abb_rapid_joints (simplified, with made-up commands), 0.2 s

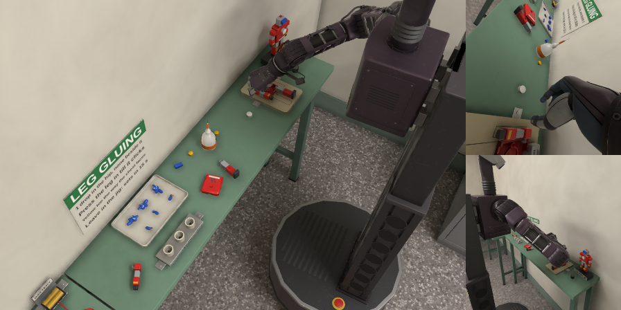R joints 30 48 -60 117 26 -55 1, 439 -118 76, 28 -23 -93, 54 84 -4, 18, tips 13 18 105, 13 61 106, 5 36 63, -8 33 55, -18 33 50. Torso joints 731. Base. Camera 8 877 1228, 27 -51 -81, -88 -47 0
MoveAbsJ [29.6,47.8,-60.2,117.3,26.4,-55.4,1.2], v10, fine, tool0;
g_MoveTo 18.0;
Set_thumb [12.8,18.0,104.9];
Set_index [13.0,60.8,105.8];
Set_middle [5.2,36.4,62.7];
Set_ring [-8.3,33.5,55.1];
Set_little [-18.2,33.0,50.0];
Set_torso [731.3];
Set_base [0.0,0.0,0.0];

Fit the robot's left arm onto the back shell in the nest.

MoveAbsJ [29.7,47.6,-60.3,117.3,26.3,-55.7,1.2], v150, fine, tool0;
g_MoveTo 18.3;
Set_thumb [12.5,17.2,104.3];
Set_index [12.9,59.9,105.3];
Set_middle [5.2,36.5,62.9];
Set_ring [-8.3,33.4,54.8];
Set_little [-17.8,33.1,49.3];
Set_base [-3.4,18.1,0.0];
